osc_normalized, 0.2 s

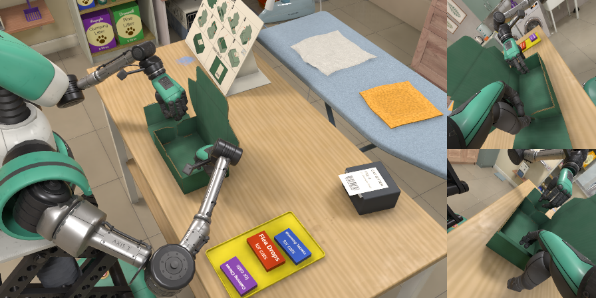R 469 -102 43, 3 3 -100, 0 100 3, 78, tips 15 0 125, 24 93 125, 6 92 125, -9 40 62, -21 39 59. L 456 128 100, 1 -5 -100, -29 95 -5, 5, tips 16 -26 125, 21 -35 99, 4 -58 125, -13 -57 120, -23 -46 103. Base. Camera 131 -896 1026, 31 63 -71, 88 -47 -3

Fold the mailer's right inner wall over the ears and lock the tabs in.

[0.000, -0.002, 0.007, 0.000, 0.000, 0.000, -0.40, 0.006, 0.055, 0.006, -0.006, -0.034, 0.006, 0.000, -0.032, 0.000, -0.005, -0.002, -0.015, -0.001, 0.000, -0.007, 0.022, 0.157, 0.061, -0.170, -0.041, -0.062, 0.90, 0.000, 0.000, 0.000, 0.000, 0.000, 0.000, 0.000, 0.000, 0.000, 0.003, -0.008, -0.002, 0.000, 0.000, 0.000, 0.000, 0.000, 0.000]
